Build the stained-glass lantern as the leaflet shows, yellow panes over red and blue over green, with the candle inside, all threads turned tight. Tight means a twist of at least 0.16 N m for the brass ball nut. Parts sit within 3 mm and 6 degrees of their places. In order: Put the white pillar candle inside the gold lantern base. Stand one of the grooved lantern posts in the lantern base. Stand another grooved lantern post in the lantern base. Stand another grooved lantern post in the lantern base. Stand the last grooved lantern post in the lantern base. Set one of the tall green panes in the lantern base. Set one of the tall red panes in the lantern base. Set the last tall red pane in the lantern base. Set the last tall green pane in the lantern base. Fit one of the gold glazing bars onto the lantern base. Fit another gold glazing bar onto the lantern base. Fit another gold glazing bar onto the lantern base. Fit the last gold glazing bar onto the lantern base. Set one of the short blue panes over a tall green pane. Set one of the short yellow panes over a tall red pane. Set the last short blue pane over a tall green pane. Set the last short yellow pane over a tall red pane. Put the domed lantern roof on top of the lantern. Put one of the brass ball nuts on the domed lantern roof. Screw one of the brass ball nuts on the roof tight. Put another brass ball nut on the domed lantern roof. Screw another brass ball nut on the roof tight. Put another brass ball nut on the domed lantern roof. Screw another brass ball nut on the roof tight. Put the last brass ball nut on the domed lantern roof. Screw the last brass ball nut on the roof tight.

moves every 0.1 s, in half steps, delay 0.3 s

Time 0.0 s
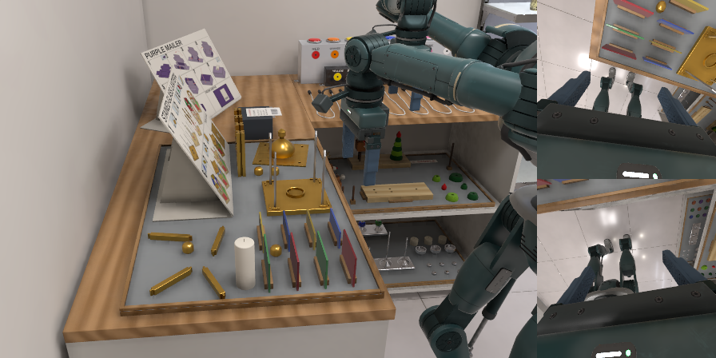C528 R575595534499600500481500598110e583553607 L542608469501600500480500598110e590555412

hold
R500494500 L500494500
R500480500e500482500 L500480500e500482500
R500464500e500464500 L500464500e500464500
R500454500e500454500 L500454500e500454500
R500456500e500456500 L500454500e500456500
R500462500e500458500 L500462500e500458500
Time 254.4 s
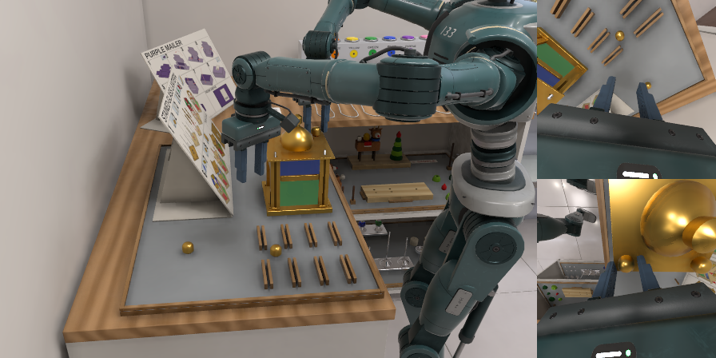C528 R528621555500600500406500466034e559546619 L488619480495600507432501427036e548553426

R524452577 L405574502501428511500
R531466603 L416574503500436510500
R535472614e573490595 L432572503500448510500
R539476619e583496595 L460558499501470506500
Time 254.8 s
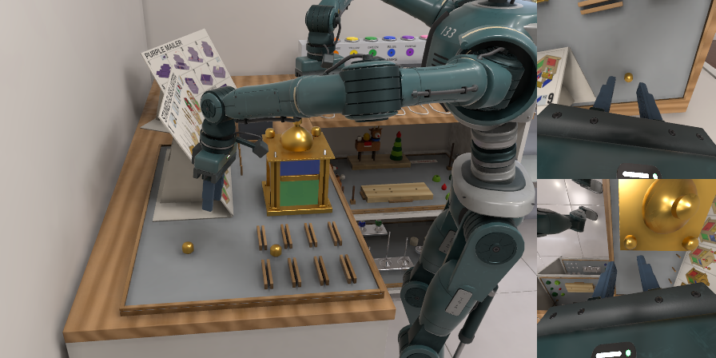C528 R530607561499600500406499466034e563539624 L468635480486599504479501402036e538558437

R539476619e588506589 L483540499500488503500
R539476619e592512580 L496520499500496503500
R539474619e597516571
R538474621e599522562
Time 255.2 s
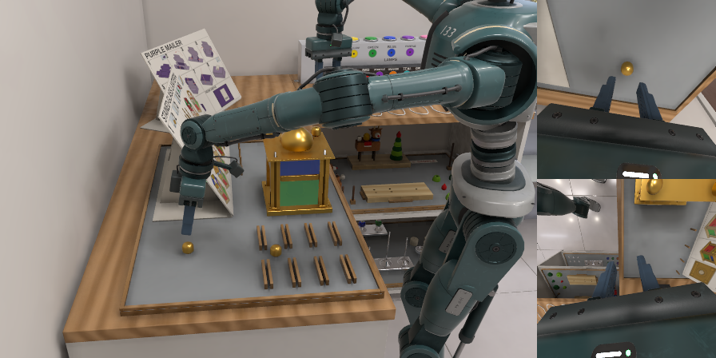C528 R538601585499600499406499466034e578537644 L456648480481598498510500400036e530566450

R538474621501498498500e598528554
R536476620e594532543
R535478614
R529488596
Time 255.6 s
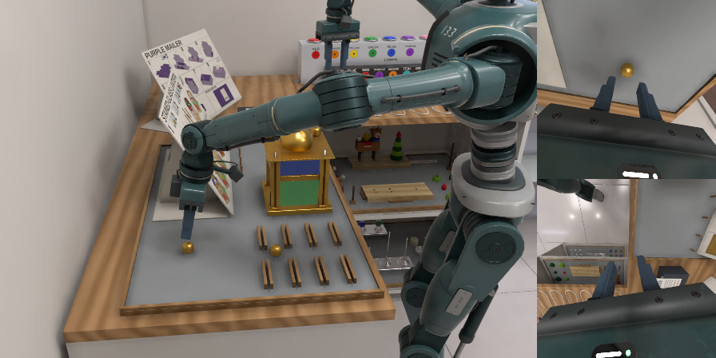C528 R547595614499600499406499466034e604542662 L456650480480598498511500401036e529567450

R522500573
R511516544
R504526521
R501520506
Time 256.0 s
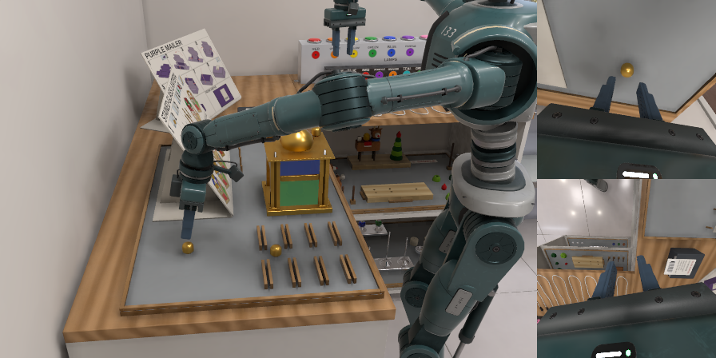C528 R553593632499600499406499465034e617548667 L456650480480598498511500401036e529567450

R502508501500500500500
hold
hold
L500512500
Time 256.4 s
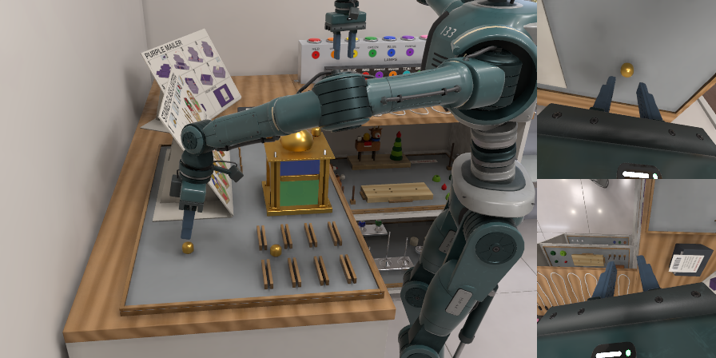C528 R555596637500600500406500465034e621552668 L456650480480598498511500401036e529567450

L500524500
L502540501
L499546502
L500542500
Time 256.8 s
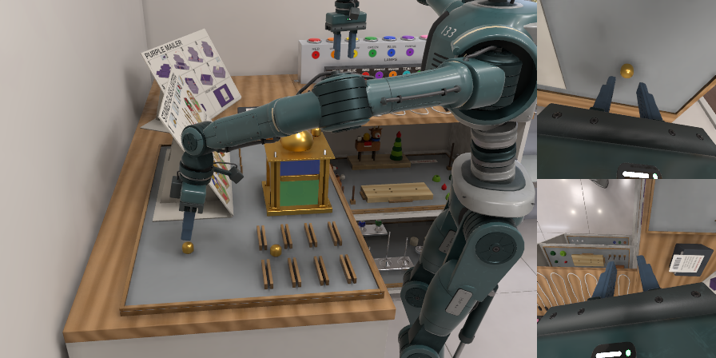C528 R555597637500600500406500465034e621552668 L456652480480598498511500401036e529569451

L499530502
L500516500
hold
hold
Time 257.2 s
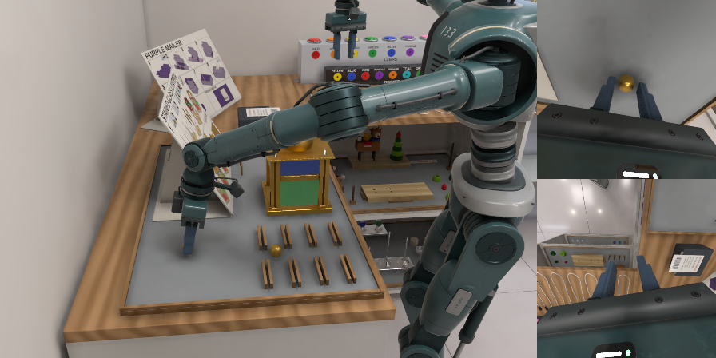C528 R555597637500600500406500465034e621552668 L456660480480598498511500401036e528573453

L500500500500500500483
hold
hold
hold
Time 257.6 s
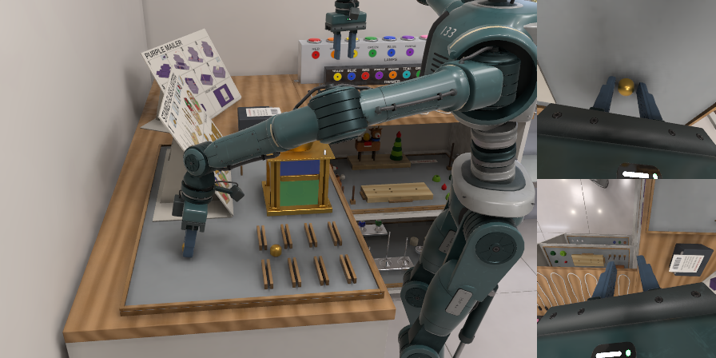C528 R555596637500600500406500465034e621552668 L456661480480598498511500401034e528574454

L500496500
L500482500
L500460500500500500493
R500500500 L500428500500500500504
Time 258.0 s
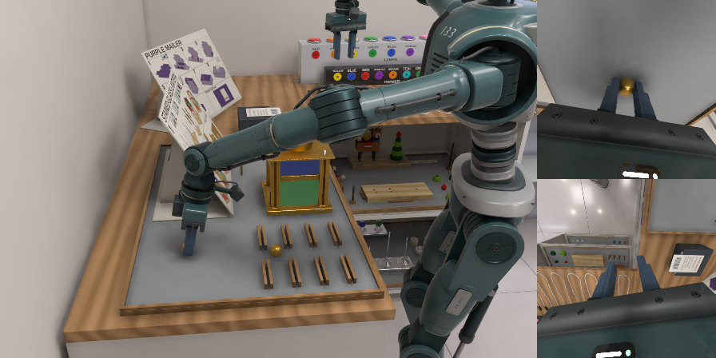C528 R555596637500600500406500465034e621552668 L456661480480598498511500401023e528574454

Re500498500 L500408500e508446481
L500418500
L501444498
L500474500
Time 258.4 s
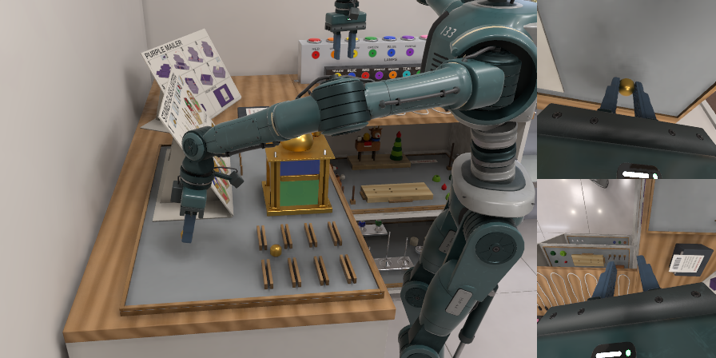C528 R555597637500600500406500465034e621552668 L456648480480598498511500401023e529566450

L500492500
hold
hold
L509494507500492500500
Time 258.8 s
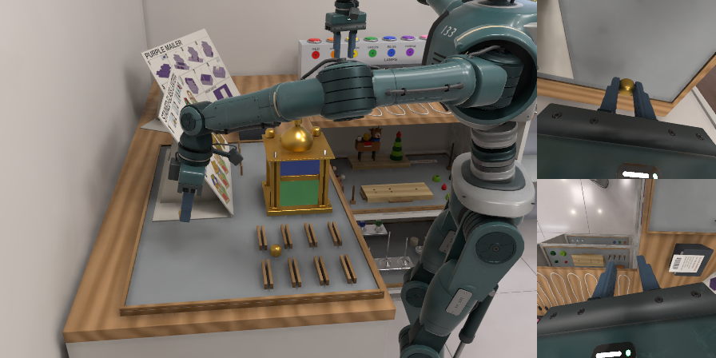C528 R555597637500600500406500465034e621551668 L456640480480598498511500401023e530562449

L522484520500480500500
L545470540500464500500
L562458556500448500500
L577450568500438500500
L583446573500434500500e500452520
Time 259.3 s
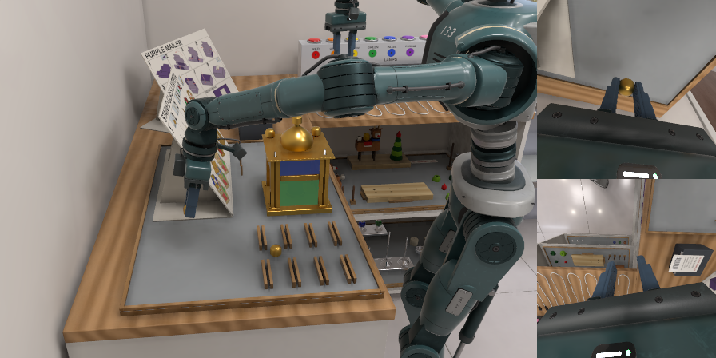C528 R555597637500600500406500465034e621551668 L461637484480598495525500403023e531559448

L586444572498432499500e499452527
L586444572500432497500e496454538
L584446574501432498500e497454543
L584446574501432498500
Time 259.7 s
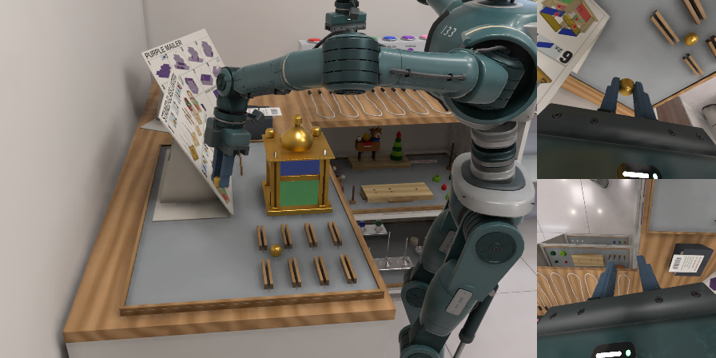C528 R555597637500600500406500465034e621551668 L478626499484598486566500425023e531549451

L580450570500438500500
L570460560498446499500
L551488545501460498500
L533514529501474498500
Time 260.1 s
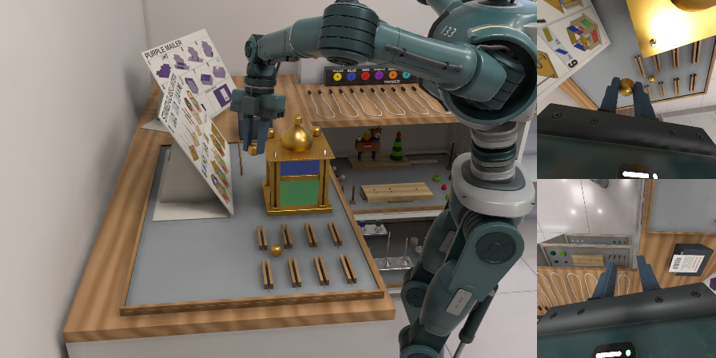C528 R555597637500600500406500465034e621552668 L493616512492598481591500459023e531542458

L516532515501486498500
L505534507
L500522500
hold
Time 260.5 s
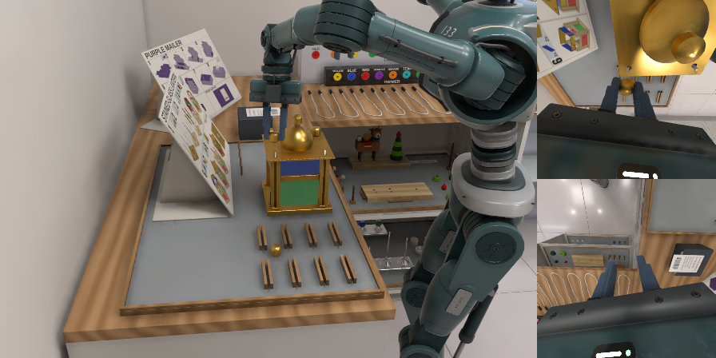C528 R555597637500600500406500465034e621552668 L503616521498598479599499484023e530539465

hold
L500500500
hold
L499502502
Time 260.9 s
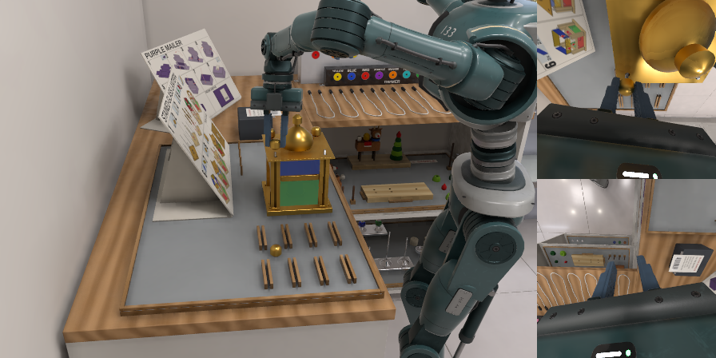C528 R555597637500600500406500465034e621552668 L503618521498598479599499485023e529540466

hold
L500506500
L500508500
L500510500
L500510500
L500510500
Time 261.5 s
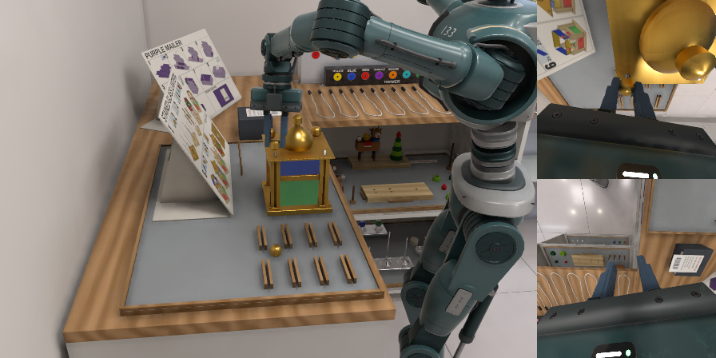C528 R555597637500600500406500465034e621552668 L503619521498598479599499484023e529541466

L500510500
hold
hold
hold
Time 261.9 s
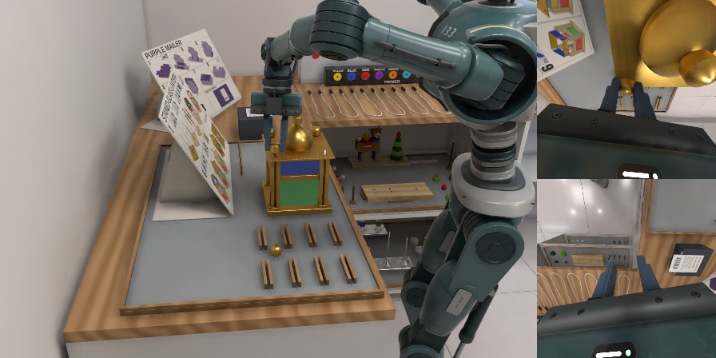C528 R555597637500600500406500465034e621552668 L503621521498598479599499484023e529542466

L500500500500500500513
hold
hold
hold
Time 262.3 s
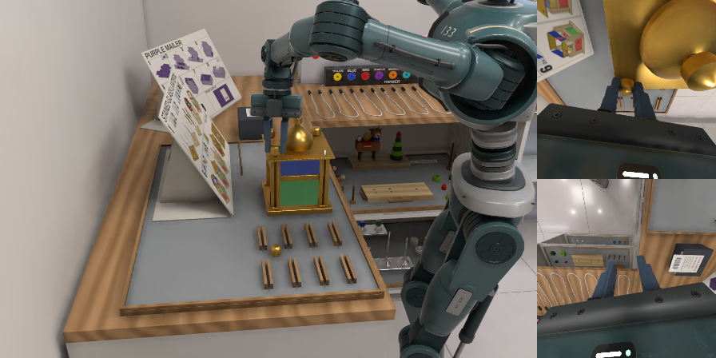C528 R555597637500600500406500465034e621552668 L503622521498598479599499484023e528542466

L500502500504498501500
L500502500511496499500
L500504500517494498500
L502504501520494498500
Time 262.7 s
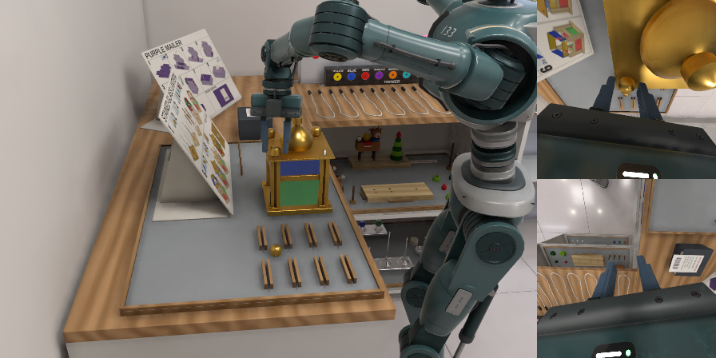C528 R555597637500600500406500465034e621552668 L503622521498598480599499485036e528542466

L502504501520492498500
L499502502520492498500
L499502502514494498500
hold
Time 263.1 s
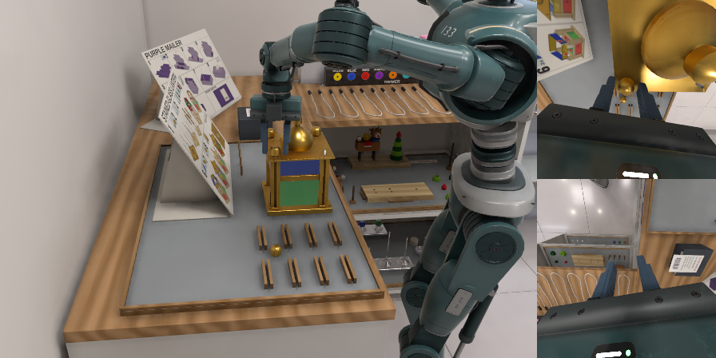C528 R555597637500600500406500465034e621552668 L503623521500600493599499490036e530545459

hold
hold
L500500500500544500483
L501500498500590500500e500506497
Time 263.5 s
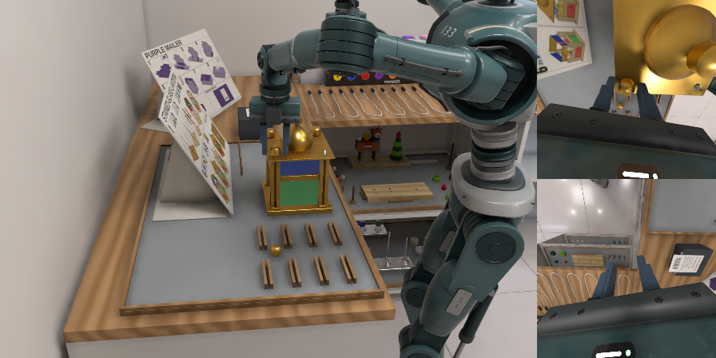C528 R555597637500600500406500465034e621552668 L503623521501600500600499492036e530546456

L501500498500608500500
L500500500500608500500
L502500501500608500500
L502500501500608500500
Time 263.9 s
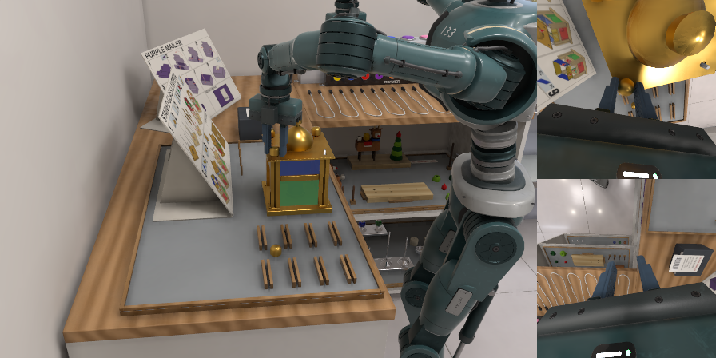C528 R555597637500600500406500465034e621552668 L503623521501600500583499445024e530547455

L502500501500610500492e500506497
L502500501500610500500
L502500501500610500500
L503500500500610500500
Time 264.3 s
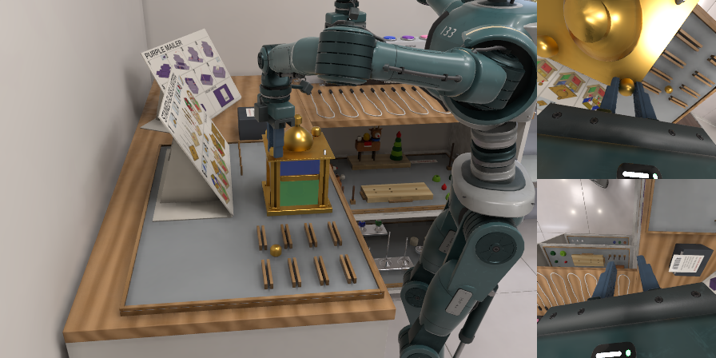C528 R555596637500600500406500465034e621552668 L503623521501600500529500404024e530549454

L503500500500610500500
L503500500500608500500e500506497
L503500500500608500500
L503500500499608502500
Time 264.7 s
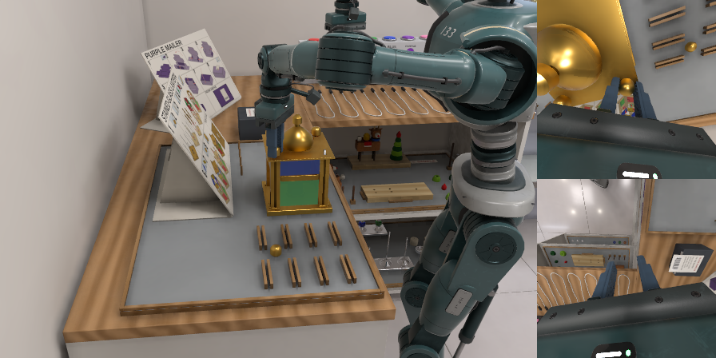C528 R555597637500600500406500465034e621552668 L503623521501600500451501413024e530551453

L503500500499610502500
L503500500498610499500e499504502
L503500500498608499500
L503500500500608500500
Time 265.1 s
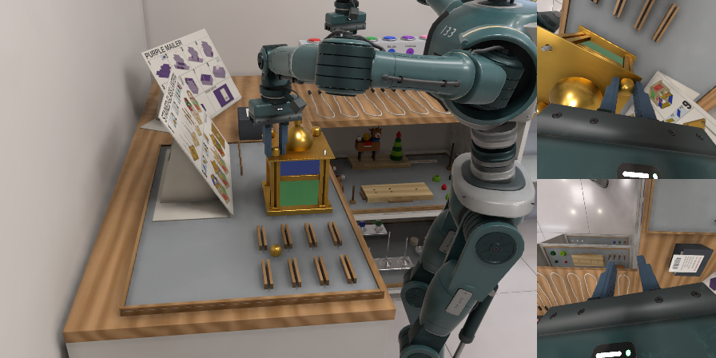C528 R554597637500600500406500465034e621552668 L503623521500600500404500474024e530553453

L503500500500610500500
L503500500500610500500e500500500
L503500500500610500500
L503502500499610502500
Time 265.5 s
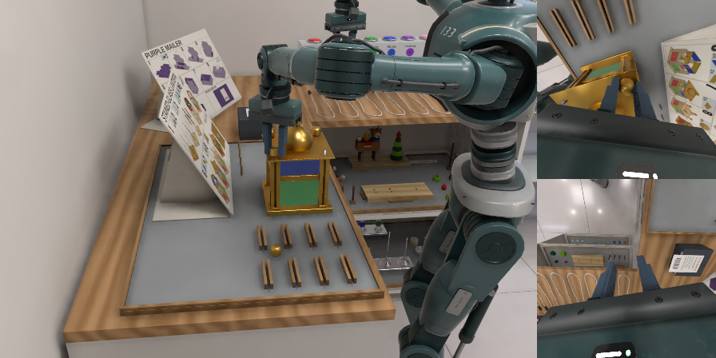C528 R555597637500600500406500465034e621552668 L503623521501600500414500551024e530555452

L501502498500608500500
L501502498498608499500
L501502498498608499500
L501502498500610500500e499504502
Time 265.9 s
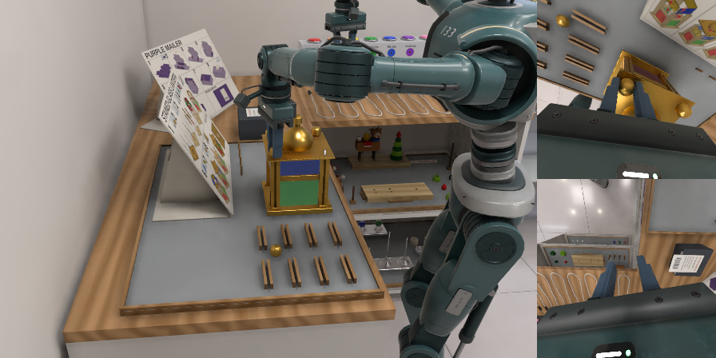C528 R555597637500600500406500465034e621552668 L503623521500600501486500599024e529556452

L500502500500610500500
L500502500499602502500
L500502500499564502500
L500502500500524500500
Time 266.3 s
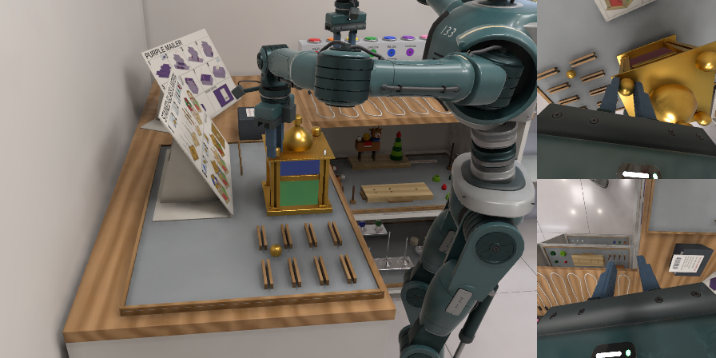C528 R555596637500600500406500465034e621552668 L503623521501600501553499585024e529557452

hold
hold
L501502498500456500510
L501502498500410500509e500490503
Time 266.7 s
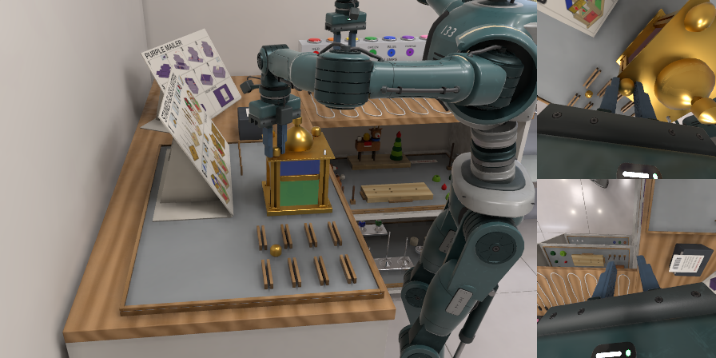C528 R555597637500600500406500465034e621551668 L503623521501600501581499559024e529558452

L501500498500390500500
L502498501500390500500
L502498501500390500500
L499500502500390500500e499494504
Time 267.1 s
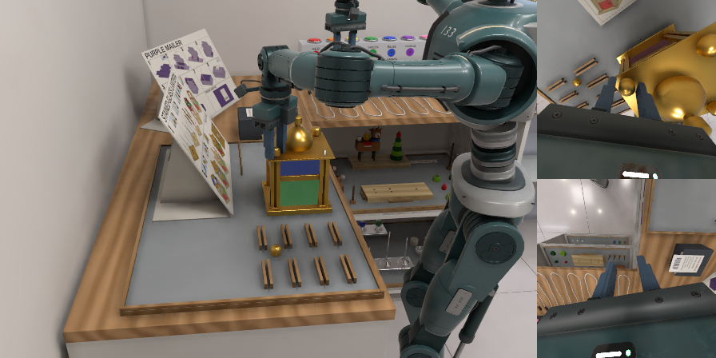C528 R555597637500600500406500465034e621552668 L503624521500600500551500586033e529557452

L500500500500390500500
L500500500501388498500
L500500500503388500500e502488501
L500500500500390500500
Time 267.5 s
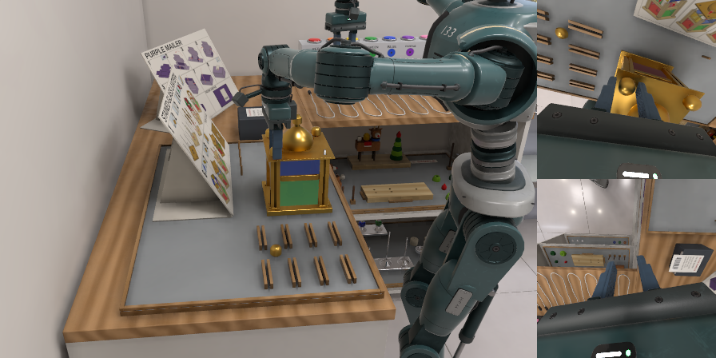C528 R555597637500600500406500465034e621552668 L503624521500600500463500593033e529556452

L500498500500390500500
L500500500500390500500
L500500500500390500500
L500500500500390500500e500492503
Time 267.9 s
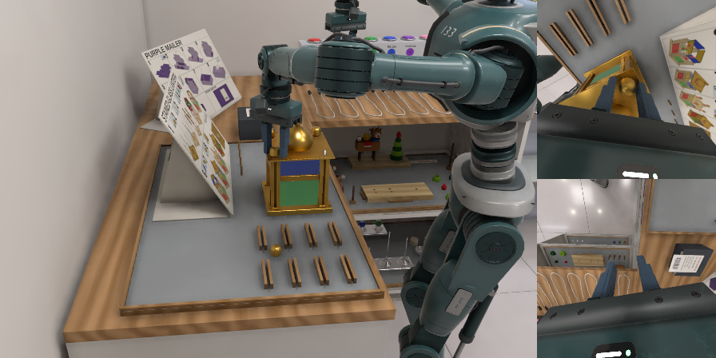C528 R555597637500600500406500465034e621552668 L503623521501600500407501537033e529554453

L500500500500390500500
L500500500500390500500
L500500500500390500500e502490501
L500500500500388500500
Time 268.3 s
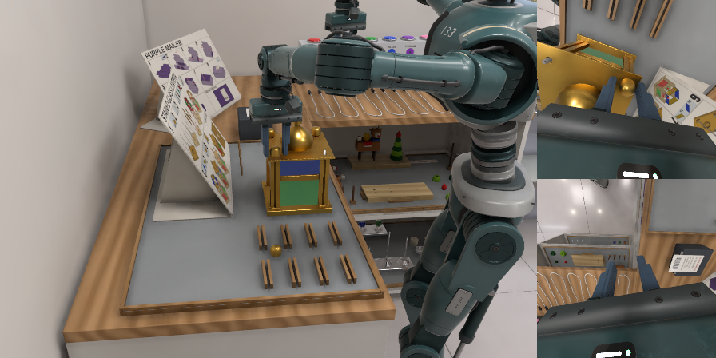C528 R555596637500600500406500465034e621551668 L503624521501600500409501459033e530553453

L500500500500388500500
L500500500500390500500e502490501
L500500500500390500500
L500500500500390500500
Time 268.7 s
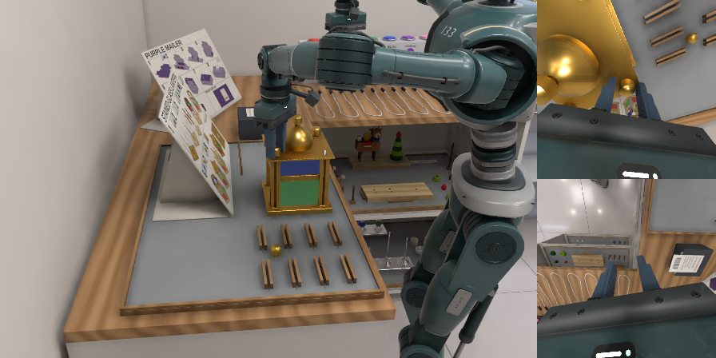C528 R555597637500600500406500465034e621552668 L504624521501600500458500409033e530552453

L500500500500390500500e502486504
L500500500500390500500
L499500502500390500500
L500500500500388500500
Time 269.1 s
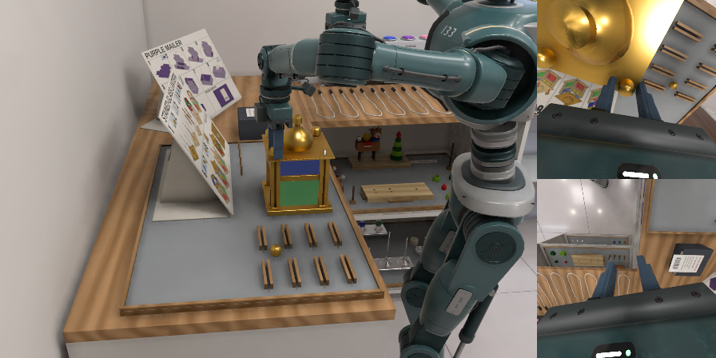C528 R555597637500600500406500465034e621551668 L503624521501600500536500407033e530550454

L500498500500388500500
L500500500500398500500e502484507
L500500500500436500500
L500500500500474500500
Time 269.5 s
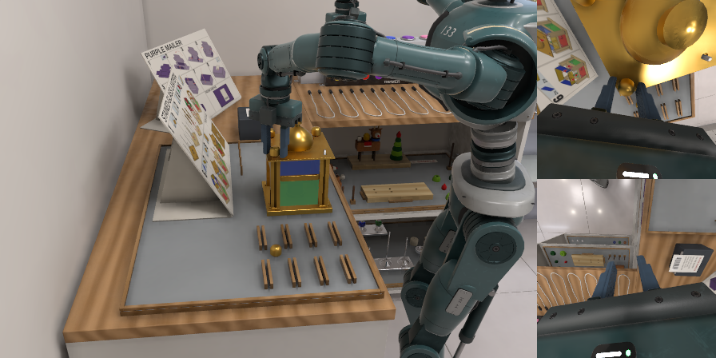C528 R555597637500600500406500465034e621551668 L503623521501600500596499472033e530547455

hold
hold
L500500500500546500487
L500500500500590500500
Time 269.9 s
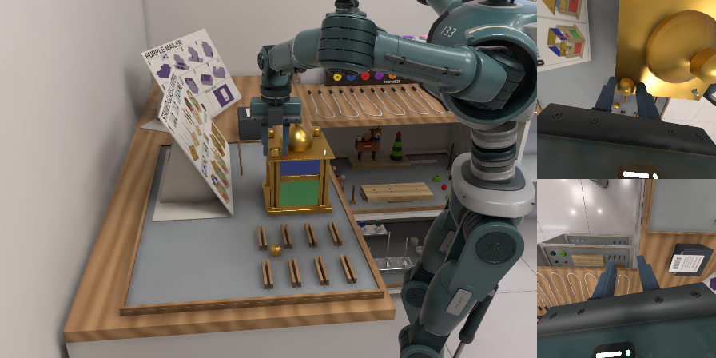C528 R555597637500600500406500465034e621552668 L503624521501600500600499501033e531545456

L500500500500610500500
L503500500500612500500
L501500498500610500500e498508499
L501500498500610500495
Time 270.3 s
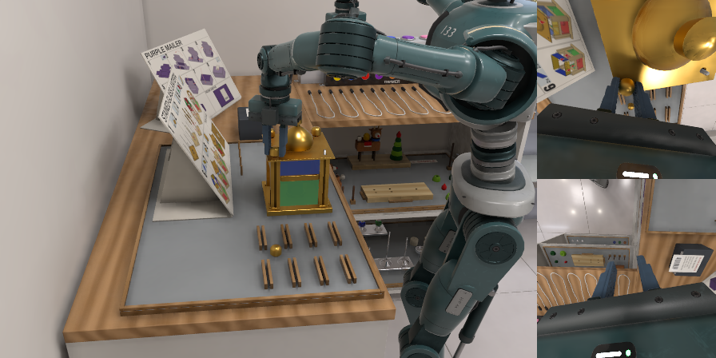C528 R555597637500600500406500465034e621552668 L503624521501600500587499451024e530548455

L500500500499610502500
L502500501499612502500
L502500501500612500500
L502500501500610500500e500506497
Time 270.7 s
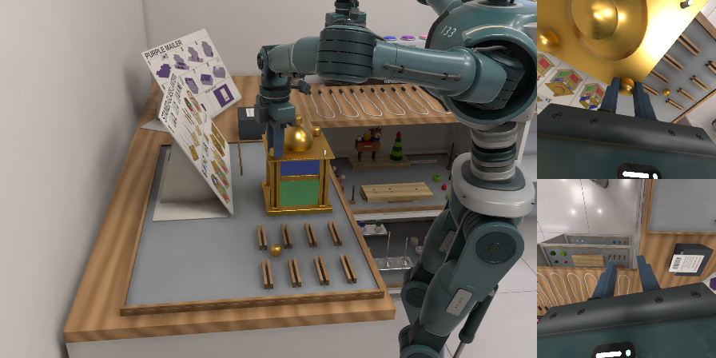C528 R555597637500600500406500465034e621552668 L503624521501600500535500406023e530549454

L502500501500610500500
L502500501500610500500
L502500501500610500500
L502500501500612500500e499504502
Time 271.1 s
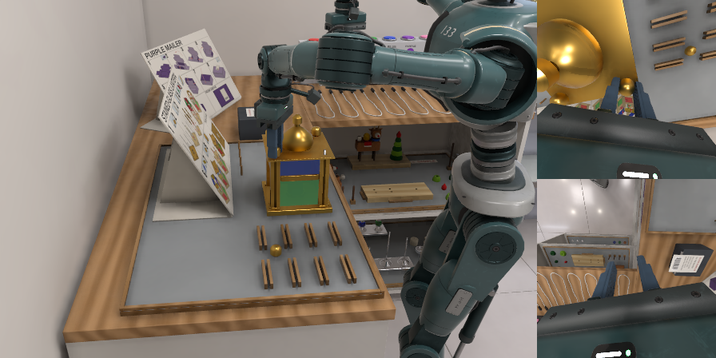C528 R555597637500600500406500465034e621551668 L503624521501600500447501415023e530552453

L502502501500612500500
L502502501499610502500
L502502501499610502500
L502502501500610500500
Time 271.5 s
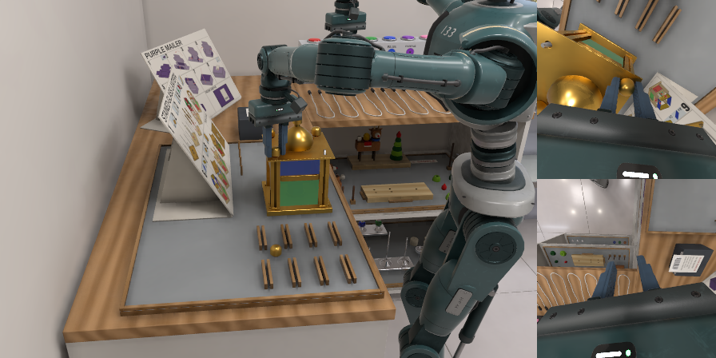C528 R555597637500600500406500465034e621552668 L503624521501600500402501480023e530553453

L502502501500612500500e499504502
L502502501500612500500
L502502501500610500500
L503502500500610500500
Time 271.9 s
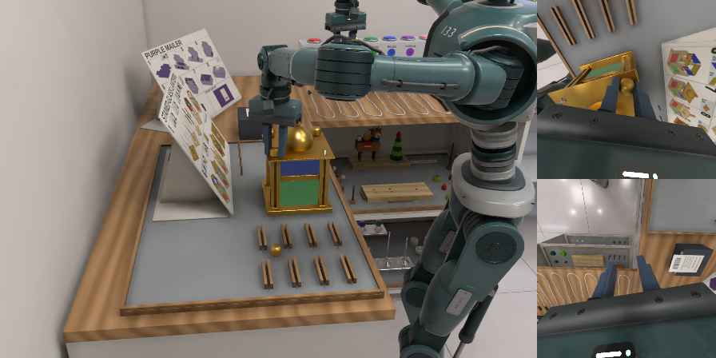C528 R555597637500600500406500465034e621552668 L503624521501600500418500557023e529555452

L503502500500610500500
L503502500499610502500e499504502
L503502500499612502500
L503502500500612500500
